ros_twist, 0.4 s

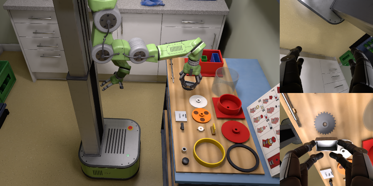R 500 -74 938, -1 -1 -100, 97 -26 -1, 54, tips 18 -34 147, 18 36 147, -18 16 143, -18 -16 142. L -2 257 591, -44 24 -87, -80 -55 25, 126, tips 18 74 147, 18 -74 147, -18 -74 147, -18 74 147. Base. Camera 256 -1187 1939, -2 71 -70, 100 4 1

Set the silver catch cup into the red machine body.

right_twist: {linear: {x: 0.025, y: 0.188, z: 0.004}, angular: {x: 0.01, y: -0.01, z: -1.05}}
right_gripper: {position: 0.040}
right_thumb: {thumb_x: 0.000, thumb_y: 0.000, thumb_z: 0.000}
right_index: {index_x: 0.000, index_y: 0.000, index_z: 0.000}
right_middle: {middle_x: 0.000, middle_y: 0.000, middle_z: 0.000}
right_ring: {ring_x: 0.000, ring_y: 0.000, ring_z: 0.000}
left_twist: {linear: {x: 0.000, y: 0.001, z: 0.000}, angular: {x: 0.00, y: 0.00, z: 0.00}}
left_gripper: {position: 0.126}
left_thumb: {thumb_x: 0.000, thumb_y: 0.000, thumb_z: 0.000}
left_index: {index_x: 0.000, index_y: 0.000, index_z: 0.000}
left_middle: {middle_x: 0.000, middle_y: 0.000, middle_z: 0.000}
left_ring: {ring_x: 0.000, ring_y: 0.000, ring_z: 0.000}
cmd_vel: {linear: {x: 0.000, y: 0.000}, angular: {z: 0.000}}
